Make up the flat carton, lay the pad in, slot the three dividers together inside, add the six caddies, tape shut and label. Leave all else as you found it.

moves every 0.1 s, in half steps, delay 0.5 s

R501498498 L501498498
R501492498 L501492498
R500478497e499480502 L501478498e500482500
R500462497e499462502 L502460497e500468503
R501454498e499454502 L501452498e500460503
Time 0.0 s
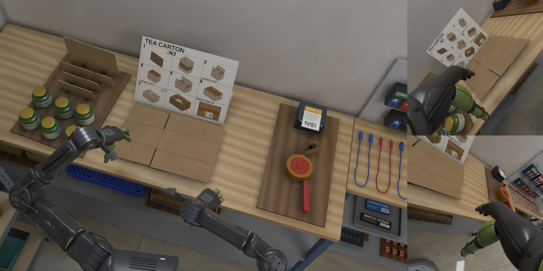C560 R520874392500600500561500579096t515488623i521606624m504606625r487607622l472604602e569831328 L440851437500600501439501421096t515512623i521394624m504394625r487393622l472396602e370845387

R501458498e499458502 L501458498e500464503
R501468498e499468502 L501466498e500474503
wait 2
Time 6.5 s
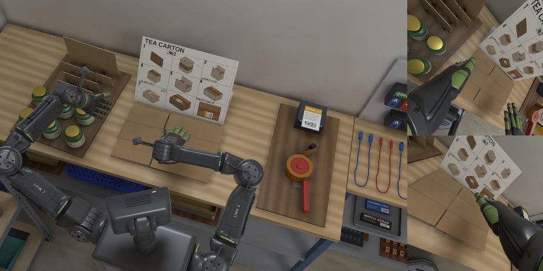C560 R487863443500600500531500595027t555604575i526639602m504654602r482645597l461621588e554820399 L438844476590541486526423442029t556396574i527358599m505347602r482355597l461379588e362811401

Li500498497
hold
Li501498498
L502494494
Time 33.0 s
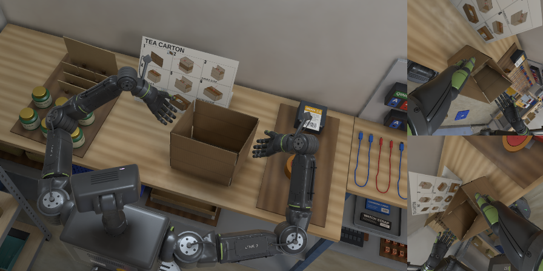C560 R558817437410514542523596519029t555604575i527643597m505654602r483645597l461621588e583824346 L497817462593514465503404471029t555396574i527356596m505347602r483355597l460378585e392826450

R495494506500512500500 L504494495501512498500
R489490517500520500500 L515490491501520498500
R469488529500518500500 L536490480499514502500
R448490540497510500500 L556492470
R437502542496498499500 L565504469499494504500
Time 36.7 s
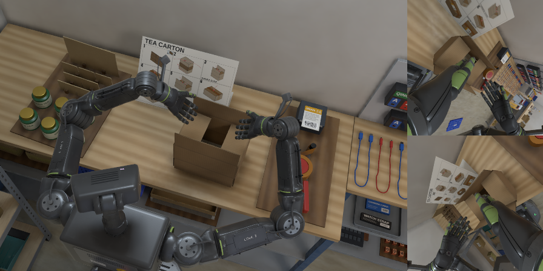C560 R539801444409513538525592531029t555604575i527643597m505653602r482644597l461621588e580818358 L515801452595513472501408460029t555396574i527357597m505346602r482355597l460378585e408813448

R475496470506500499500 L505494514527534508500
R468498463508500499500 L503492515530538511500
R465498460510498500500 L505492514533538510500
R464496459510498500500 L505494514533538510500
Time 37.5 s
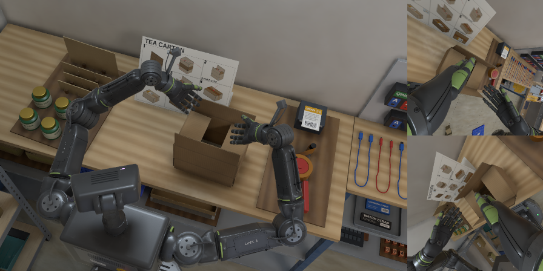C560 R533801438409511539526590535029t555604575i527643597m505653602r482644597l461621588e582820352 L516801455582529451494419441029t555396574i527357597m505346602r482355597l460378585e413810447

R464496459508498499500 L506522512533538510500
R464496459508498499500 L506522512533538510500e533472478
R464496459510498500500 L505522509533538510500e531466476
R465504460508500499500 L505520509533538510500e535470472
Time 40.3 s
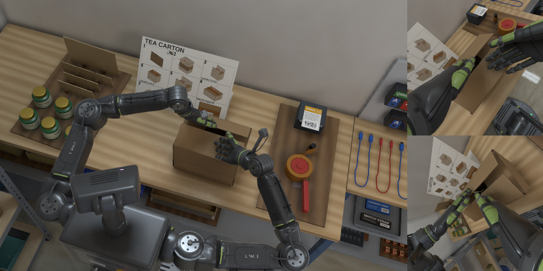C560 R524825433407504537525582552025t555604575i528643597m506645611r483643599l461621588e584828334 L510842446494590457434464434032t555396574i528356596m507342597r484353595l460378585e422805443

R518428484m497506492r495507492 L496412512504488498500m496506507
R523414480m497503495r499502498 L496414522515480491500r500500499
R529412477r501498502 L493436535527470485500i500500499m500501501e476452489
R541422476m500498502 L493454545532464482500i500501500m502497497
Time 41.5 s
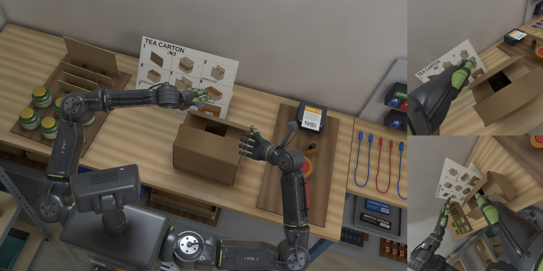C560 R543802426408504538525582551030t555604575i527643597m504654601r482645597l461621588e583825333 L508823460521597489461498408029t555396574i527357596m504347603r482355597l460378585e413792441

hold
hold
R497500500 L498500499
hold
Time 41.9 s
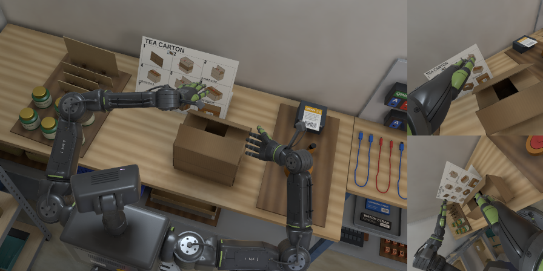C560 R547800425408504538525582551029t555604575i527643597m504653602r482645597l461621588e583824332 L509821463525597496467505406029t555396574i527357596m504347602r483355597l460378585e412791440

hold
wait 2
L497498498t503502501i500502502m500500501
Lt519519511i498508509m500506506r500502502l500500501
Lt522547530i496522520m500519515r501509509l502502503
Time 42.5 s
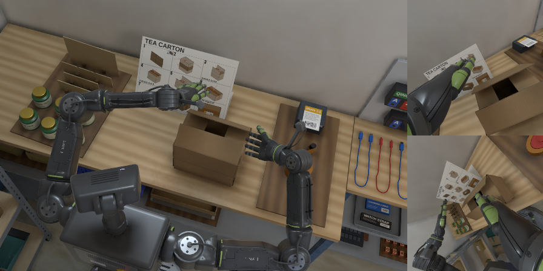C560 R547801425408504538525582551029t555604575i527643597m504653602r482645597l461621588e583824332 L509822463525597496467504406029t555396574i527357596m504347602r483355598l460378585e413791440

Lt502576544i495532524m500537521r503520516l506509510
Lt458591541i496525517m500536516r504530519l510515515
Lt441575524m500526509r503522513l510517515
Lt456541507i499509504m500514503r502515507l506510508
Lt481521497m500506501r501510504
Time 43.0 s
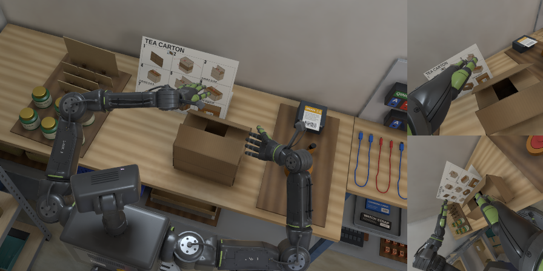C560 R547801425408504538525582551029t555604575i527643597m504653602r482645597l461621588e583824332 L509822463525597496467504406034t566405580i526361601m504350605r483356599l460377585e413791440

Lt490508497l501501501
Rt503498501i500498502l500499500 Ll501500500
Rt519481511i498490510m500494506r500498503 Lt495502499
Rt522452530i496478520m500483515r502489511l501499501
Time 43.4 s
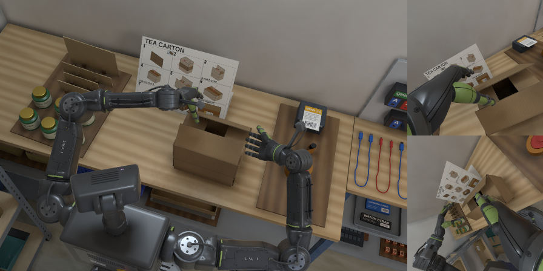C560 R547801425408504538525582551029t555604575i527643597m504653602r482645597l461621588e583824332 L509822463525597496467504406089t540492626i521389622m504388624r486383618l469391599e413791440

Rt501424544i495468523m500467520r503482516l505496504
Rt457408541i496476516m500465515r504468520l508491508
Rt445427523i498485508m500471509r503479512l509489509
Rt453456505i499492503m500484503r502484507l506492506
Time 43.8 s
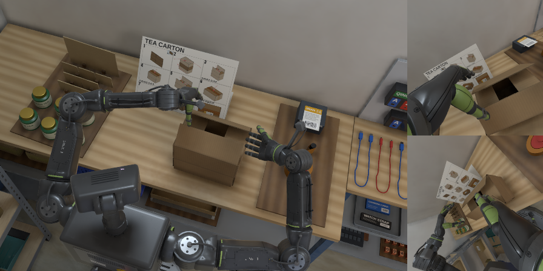C560 R547801425408504538525582551030t557603575i527642598m504653602r482645597l461620589e583824332 L509822463525597496467504406096t516511623i521394624m504394625r487393622l472396602e413791440

Rt477480497i500495502r501491503l503495504
Rm500497501
Rt495497499
hold
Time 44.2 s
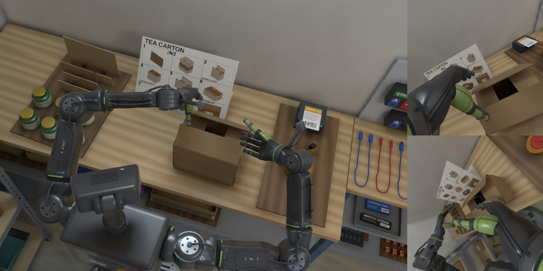C560 R547801425408504538525582551081t552519624i521612621m504617623r486620617l467612597e583824332 L509822463525597496467504406096t515513623i521394624m504394625r487393622l473398604e413791440

Rt498502500i500496501m500498500r500497500l501499501 Lt500495501i500502501m500503500r500503500l500503502
R512506497496502492500t500511501i500483501m500488500r500488500l501491505 L497510498t500489502i500512501m500512500r500512500l500509504
R532520495491504483500t500512501i500484501r500488500 L497528498m500512500l500509504
R552536492485504473500t500514501i500488500m500488500r500488500l500490505 L496544499500498500500t499493501i500511500m500512500r500511500l500502501
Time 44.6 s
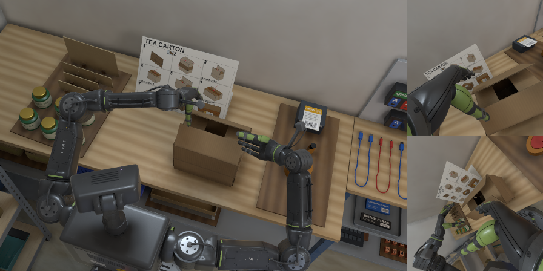C560 R547801425408504538525582551096t517488623i521606624m504607625r487608621l471604602e583824332 L509822463525597496467504406096t515513623i521394624m504394625r487393622l473398604e413791440

R566548491480506467500t500507500i500495500m500489500r500490500l500496502 L494552498t499495500i500503500m500505500r500504500l500502501e497516508
R573550491477508464500t500505500i500497500m500495500r500495500l500496502e500492510 L495552496i500502500m500503500r500504500
R575550492477508461500t500504500i500498500m500495500r500495500l500496501e500490513 L497546498t500497500i500501500
R573552491477506461500t500505500i500497500m499500500l500496501e500494516 L497538498t500498500i500502500m500502500
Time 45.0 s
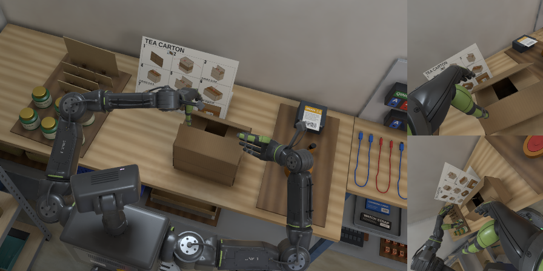C560 R549802425408509539529582549088t515494624i521595626m504600625r487600622l472599605e583824333 L509823462525597496467504406089t516506624i521402626m504401625r487400622l472404606e413791440

R573554491477508461500t500501500i500499500m500499500r500499500e500498516 L496534499t501500500i500501500m500501500
R572554493475508460500t500504500i500497500m500499500r500499500e499496514 L496530499t500496500i500502500m500501500l500505501
R572554493475508460500t500499500i500501500 L497530498t500493500i500503500m500502500
R573554494477508461500 L497532498
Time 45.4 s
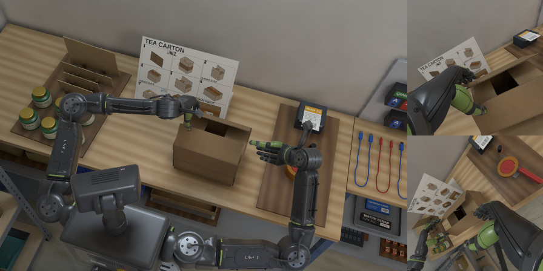C560 R564814423415536540550579535068t515505624i521587625m504588625r487589621l472592608e584823334 L509835462525597496468504405076t515499625i521408626m504408625r487408622l472407608e411795442

R573554494478506460500t500499500 L498532499t499494500i500504500m500504500l500503500
R572556496478506460500 L498536499t500496500l500503500
R572558496477508461500 L498538499t500499500i500499500m499500500l500494499
R572558496477508461500 L497538498t500502500
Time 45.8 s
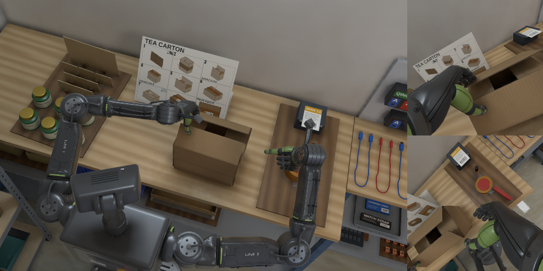C560 R579825422429561536570568521064t515508624i521585625m504588625r487587621l472589609e583822337 L508841462525597496468505405074t515499625i521410625m504409625r487409622l472408608e411798443

R572556496477508461500 L497534498t500505500i500497500
R571558497477508461500 L498526499i500498500m500497501
R571560497478508460500 Lt499506500m500498501
R564554497480506464500 Li500499500
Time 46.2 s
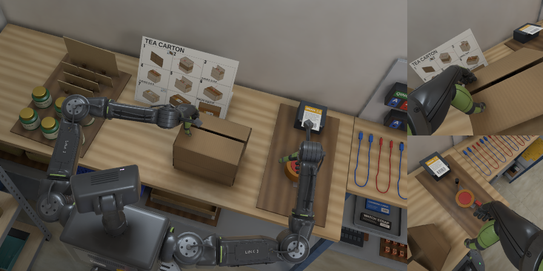C560 R599840420455586525589545505064t515507624i521586625m504587625r487587621l472589609e583823340 L508847462525597497468505405061t515490624i521414625m505413624r487409622l472415609e411801445

R551542500484504472500 Lt499506500
R530526501489502481500 Li500499500
R511510499
R500500500
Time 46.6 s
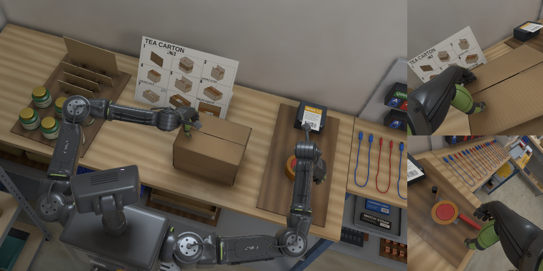C560 R616853418482598510598519494064t515507624i521586625m504587625r487587621l472589609e583825343 L508850462525597497468505405063t516490624i521411626m504412625r488410622l472407608e411803445

hold
hold
hold
hold
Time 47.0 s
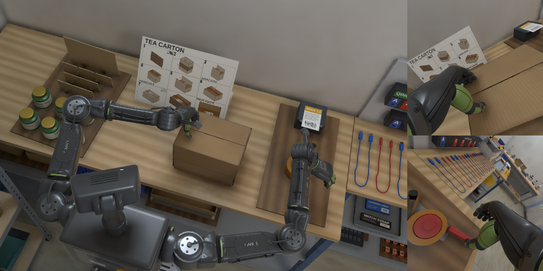C560 R626862418500600500600500490064t515507624i521586625m504587625r487587621l472589609e583827347 L509850463525597497468505405064t516490624i521410626m504412625r488410622l472407608e411803445

R499496502
Lm500497500
R499498502
hold
R497498500
R496506499t500505500i500495500m500495500r500495500l500494500e502496497
R494530498e502502491
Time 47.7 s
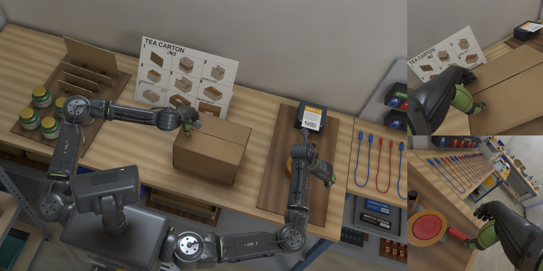C560 R626861418500600500600500490064t515507624i521586625m504587625r487587621l472589609e583827347 L508851463525597497468505405064t516490624i521410626m504412625r488410622l472407608e411803445

R494556495500502500500i500495500m500495500r500495500l500495500e501512488
R492584494t500504500i500495500m500495500r500495500l500495500e500524487
R492594494500502500500t500504500i500495500m500495500r500495500l500495500e500524490
R494586495i500495500m500495500r500495500l500495500 L497518498
